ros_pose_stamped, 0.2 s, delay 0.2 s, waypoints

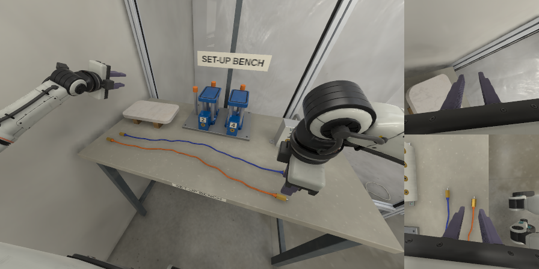R 392 -164 929, 18 -19 -96, -95 21 -22, 36. L 692 542 1049, 94 17 -30, 34 -30 89, 36. Camera 152 20 1274, 73 18 -66, 24 -97 0
right_pose: {position: {x: 0.3916, y: -0.1641, z: 0.9292}, orientation: {x: -0.612, y: 0.779, z: -0.133, w: 0.011}}
right_gripper: {position: 0.0361}
left_pose: {position: {x: 0.6915, y: 0.5420, z: 1.0487}, orientation: {x: 0.618, y: 0.517, z: 0.516, w: 0.290}}
left_gripper: {position: 0.0361}

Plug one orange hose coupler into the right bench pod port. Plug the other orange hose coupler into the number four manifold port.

right_pose: {position: {x: 0.3894, y: -0.1701, z: 0.9164}, orientation: {x: -0.617, y: 0.766, z: -0.174, w: -0.044}}
left_pose: {position: {x: 0.6130, y: 0.5412, z: 0.9687}, orientation: {x: 0.702, y: 0.596, z: 0.377, w: 0.097}}
